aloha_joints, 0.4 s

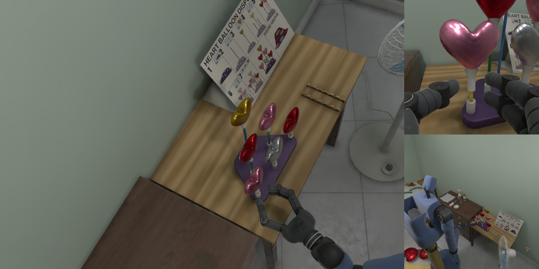R joints -6 11 -43 93 58 -3 101, 693 -133 98, 96 -26 -9, -26 -96 -3, 34, tips 0 -29 177, 15 28 178, -15 28 178. Torso joints 923. Base. Camera 434 237 1526, 35 -29 -89, -83 -54 -16
[-0.103, 0.192, -0.747, 1.618, 1.010, -0.059, 1.767, 0.22, 0.000, -0.029, 0.177, 0.015, 0.028, 0.178, -0.015, 0.028, 0.178, 0.923, 0.000, 0.000, 0.000]

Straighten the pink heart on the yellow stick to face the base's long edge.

[-0.052, 0.176, -0.726, 1.563, 1.001, -0.079, 1.782, 0.22, 0.000, -0.029, 0.177, 0.015, 0.027, 0.178, -0.015, 0.028, 0.178, 0.923, 0.000, 0.000, -0.001]
